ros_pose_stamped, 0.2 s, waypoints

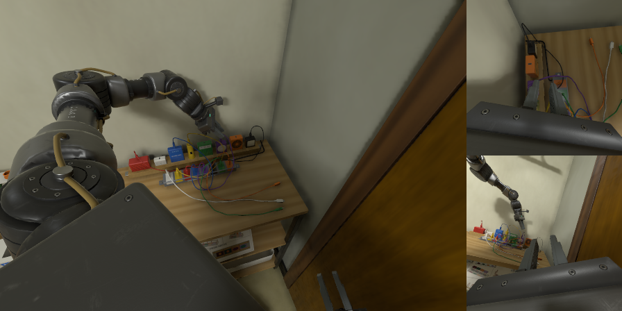R 360 -25 168, 50 78 38, 62 -63 48, 25. L 563 542 177, 48 -26 -84, -70 -69 -19, 21. Base. Head 43 46. Camera 108 54 730, 51 47 -72, 68 -74 0
right_pose: {position: {x: 0.3596, y: -0.0251, z: 0.1677}, orientation: {x: -0.400, y: -0.389, z: -0.808, w: 0.189}}
right_gripper: {position: 0.0248}
left_pose: {position: {x: 0.5626, y: 0.5418, z: 0.1771}, orientation: {x: 0.873, y: -0.395, z: 0.284, w: 0.019}}
left_gripper: {position: 0.0206}
base: {forward: 0.0000, left: 0.0000, turn_left: 0.000}
head: {pan: 0.743, tilt: 0.805}

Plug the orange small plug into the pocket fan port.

right_pose: {position: {x: 0.3601, y: -0.0249, z: 0.1675}, orientation: {x: -0.400, y: -0.389, z: -0.808, w: 0.189}}
left_pose: {position: {x: 0.5594, y: 0.5038, z: 0.1749}, orientation: {x: 0.769, y: -0.554, z: 0.316, w: -0.048}}
